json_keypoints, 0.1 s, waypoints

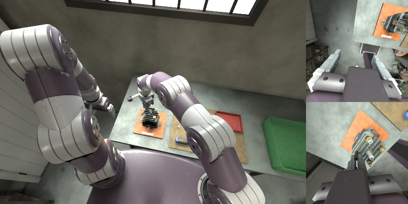R 445 150 977, -1 0 -100, -72 -69 0, 9. L 298 332 1089, 0 0 -100, 0 -100 0, 94. Base. Camera 9 17 1722, 54 11 -84, 21 -98 0
{"right": {"points": [446.0, 149.7, 1097.4, 455.9, 160.2, 977.4, 434.9, 140.0, 977.4]}, "left": {"points": [297.7, 332.2, 1209.2, 297.5, 275.0, 1089.3, 297.5, 389.0, 1089.1]}, "base": [0.0, 0.0, 0.000]}

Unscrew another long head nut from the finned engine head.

{"right": {"points": [448.3, 150.7, 1097.4, 448.3, 160.6, 977.4, 446.8, 140.6, 977.4]}, "left": {"points": [298.5, 332.3, 1208.9, 298.3, 275.2, 1088.9, 298.3, 389.2, 1088.8]}, "base": [0.5, -0.4, 0.000]}
